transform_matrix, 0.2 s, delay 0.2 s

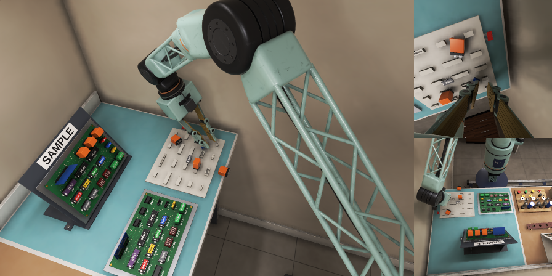R 614 -506 44, -48 -1 -88, -39 -89 22, 27. Camera 388 162 907, 20 -60 -77, -95 -31 -1
matrix: 0.787 -0.388 -0.480 0.614 -0.447 -0.895 -0.010 -0.506 -0.425 0.222 -0.877 0.044; gripper: 0.027

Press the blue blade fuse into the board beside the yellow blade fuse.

matrix: 0.788 -0.388 -0.477 0.615 -0.447 -0.895 -0.010 -0.506 -0.423 0.221 -0.879 0.041
